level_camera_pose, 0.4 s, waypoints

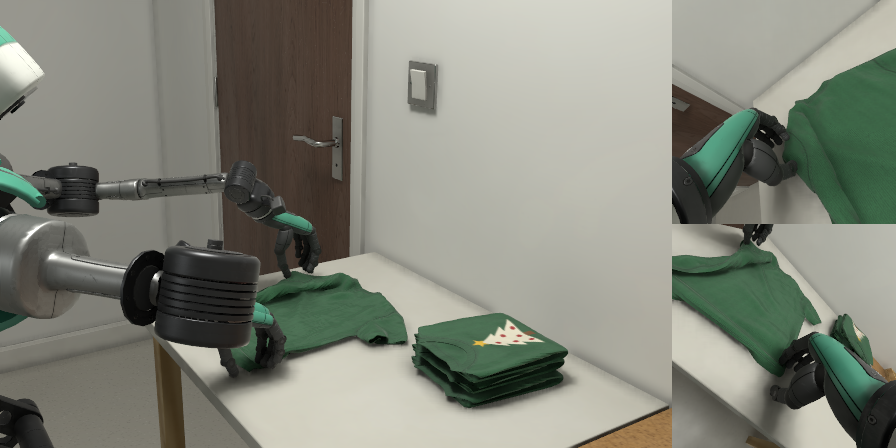R -136 577 1092, 7 100 2, 75 -6 65, 36, tips 15 21 124, 21 73 126, 4 72 125, -13 73 122, -27 75 109. L -72 551 1436, 4 100 2, -82 4 -57, 34, tips 15 -22 124, 21 -71 125, 4 -72 125, -12 -72 122, -28 -74 109. Base. Camera 593, 0 30 95, 100 -1 0
R466644523507600502575494565036t500500500i500500500m500500500r500500500l500500500 L482638609504600502418504443034t500500500i500500500m500500500r500500500l500500500 B500500500

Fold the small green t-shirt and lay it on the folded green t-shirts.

R466645523507600502575494565038t500498501 L482643609504600502418504443034t500499500
